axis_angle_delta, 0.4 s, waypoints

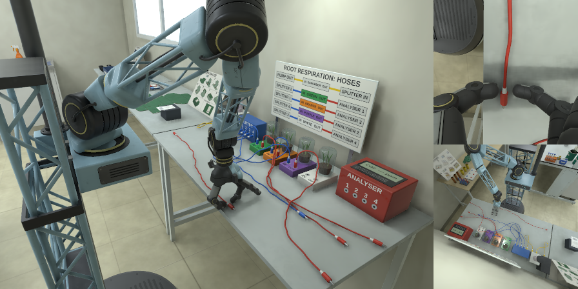R 444 -134 5, 6 -8 -100, 100 6 5, 22, tips 0 -23 158, 30 125 157, 0 21 160, -30 125 157. Base. Camera -23 -839 659, 46 78 -43, 86 -51 0

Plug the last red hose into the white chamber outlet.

position: 0.0 0.0 0.0; gripper: 0.8; thumb: 0.0 0.6 0.0; index: 0.0 0.0 0.0; middle: 0.0 -0.8 0.0; ring: 0.0 0.1 -0.1
base: 0.0 0.0 0.0
